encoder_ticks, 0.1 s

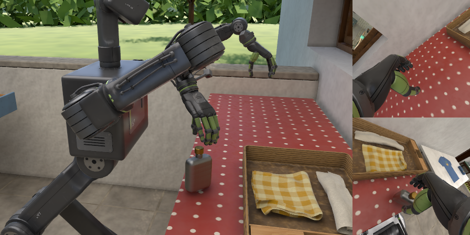R joints 123 -2 -98 118 -78 102 -22, 308 16 172, 1 1 -100, 72 -70 0, 70, tips 15 4 124, 21 89 126, 4 89 125, -13 90 121, -28 92 108. L joints 115 75 -89 81 89 -79 6, 502 494 273, 0 0 -100, -100 1 0, 63, tips 15 -8 124, 21 -86 125, 4 -86 125, -12 -85 122, -27 -88 109. Torso joints 343. Base. Camera 384 -926 565, -16 93 -33, 98 17 1
3447,2024,931,3389,1156,3204,1802,70,15,4,124,21,89,126,4,89,125,-13,90,121,-28,92,108,3353,2900,1035,2971,3059,1152,2116,63,15,-8,124,21,-86,125,4,-86,125,-12,-85,122,-27,-88,109,343,0,0,2048

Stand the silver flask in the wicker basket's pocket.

3383,2023,918,3411,1107,3222,1816,70,15,5,125,21,90,126,4,89,125,-13,90,121,-27,91,108,3365,2900,1019,2969,3063,1156,2115,63,15,-9,124,21,-86,125,4,-86,125,-12,-86,122,-28,-88,109,342,0,0,2048
